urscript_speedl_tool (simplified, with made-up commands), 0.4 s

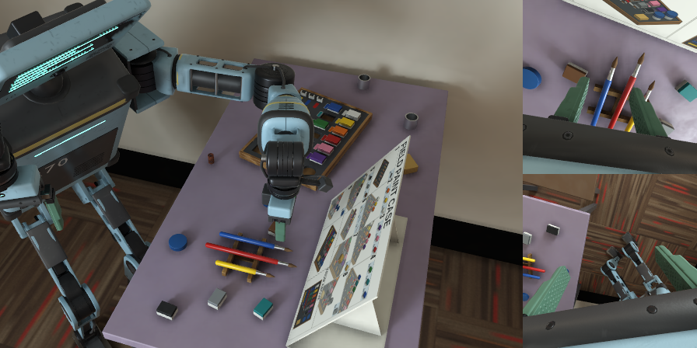R -415 735 596, 0 100 0, -98 0 -19, 110. L 41 958 779, 0 100 1, -21 1 -98, 53. Base. Camera 1060, -1 71 70, 100 1 0

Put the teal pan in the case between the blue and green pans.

right: speedl(in_tool([0.000, 0.000, 0.000, 0.00, 0.00, 0.00]), a=5)
right: rq_move(0)
left: speedl(in_tool([-0.013, 0.237, 0.001, 0.00, -0.01, 0.62]), a=5)
left: rq_move(133)
set_base([0.000, 0.000, 0.000])
